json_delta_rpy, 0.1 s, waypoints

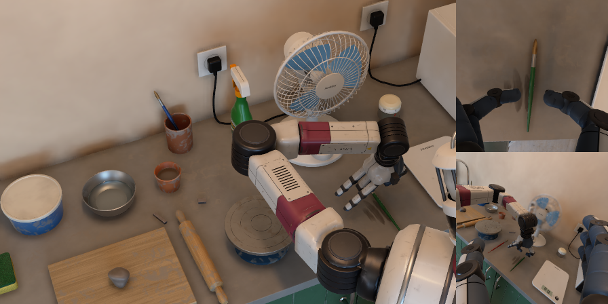R 352 -64 411, 25 96 -7, 90 -21 37, 126, tips 0 -75 145, 23 74 147, 0 74 147, -23 74 147. L 488 256 59, 19 7 -98, 71 -70 9, 26, tips 0 23 129, 23 -102 129, 0 -21 130, -23 -103 129. Camera -763 87 1469, 63 29 -72, 39 -92 -3

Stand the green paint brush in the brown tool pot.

{"right": {"position": {"x": 0.0, "y": 0.1, "z": -0.2}}, "left": {"position": {"x": 3.0, "y": 0.1, "z": -20.7}, "rotation": {"roll": -0.6, "pitch": 5.9, "yaw": -0.3}, "thumb": {"thumb_x": 0.0, "thumb_y": 0.9, "thumb_z": 0.0}, "index": {"index_x": 0.0, "index_y": 0.1, "index_z": 0.3}, "middle": {"middle_x": 0.0, "middle_y": 0.0, "middle_z": -0.2}, "ring": {"ring_x": 0.0, "ring_y": 0.1, "ring_z": 0.3}}}
